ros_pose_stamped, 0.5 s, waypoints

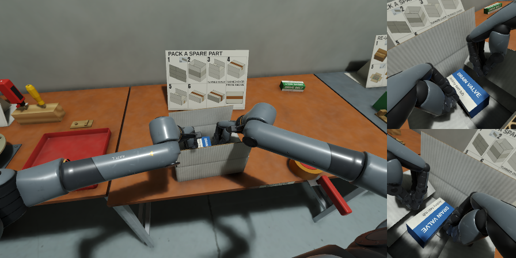R 533 -227 904, -12 28 -95, 99 14 -8, 0, tips 15 46 121, 24 50 124, 6 50 124, -13 51 121. L 532 -126 906, -17 -28 -95, -94 33 7, 0, tips 15 -46 122, 24 -51 124, 6 -50 124, -13 -52 121. Base. Head -14 46. Camera 128 -20 1444, 68 -17 -72, -25 -97 0
right_pose: {position: {x: 0.5328, y: -0.2266, z: 0.9043}, orientation: {x: -0.652, y: -0.742, z: -0.068, w: 0.140}}
right_gripper: {position: 0.0000}
right_thumb: {thumb_x: 0.0148, thumb_y: 0.0459, thumb_z: 0.1209}
right_index: {index_x: 0.0237, index_y: 0.0498, index_z: 0.1240}
right_middle: {middle_x: 0.0056, middle_y: 0.0501, middle_z: 0.1239}
right_ring: {ring_x: -0.0129, ring_y: 0.0513, ring_z: 0.1211}
left_pose: {position: {x: 0.5321, y: -0.1262, z: 0.9063}, orientation: {x: 0.575, y: -0.802, z: 0.062, w: 0.152}}
left_gripper: {position: 0.0000}
left_thumb: {thumb_x: 0.0152, thumb_y: -0.0457, thumb_z: 0.1215}
left_index: {index_x: 0.0238, index_y: -0.0506, index_z: 0.1244}
left_middle: {middle_x: 0.0056, middle_y: -0.0503, middle_z: 0.1239}
left_ring: {ring_x: -0.0130, ring_y: -0.0517, ring_z: 0.1212}
base: {forward: 0.0000, left: 0.0000, turn_left: 0.000}
head: {pan: -0.250, tilt: 0.799}

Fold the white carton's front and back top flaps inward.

right_pose: {position: {x: 0.5378, y: -0.2592, z: 0.9618}, orientation: {x: -0.647, y: -0.738, z: -0.095, w: 0.167}}
right_thumb: {thumb_x: 0.0225, thumb_y: 0.0767, thumb_z: 0.1023}
right_index: {index_x: 0.0218, index_y: 0.0287, index_z: 0.1124}
right_middle: {middle_x: 0.0056, middle_y: 0.0393, middle_z: 0.1178}
right_ring: {ring_x: -0.0134, ring_y: 0.0522, ring_z: 0.1212}
left_pose: {position: {x: 0.5432, y: -0.0951, z: 0.9633}, orientation: {x: 0.570, y: -0.797, z: 0.083, w: 0.183}}
left_thumb: {thumb_x: 0.0223, thumb_y: -0.0770, thumb_z: 0.1026}
left_index: {index_x: 0.0217, index_y: -0.0290, index_z: 0.1130}
left_middle: {middle_x: 0.0056, middle_y: -0.0392, middle_z: 0.1178}
left_ring: {ring_x: -0.0134, ring_y: -0.0518, ring_z: 0.1211}
base: {forward: -0.0001, left: 0.0000, turn_left: 0.000}
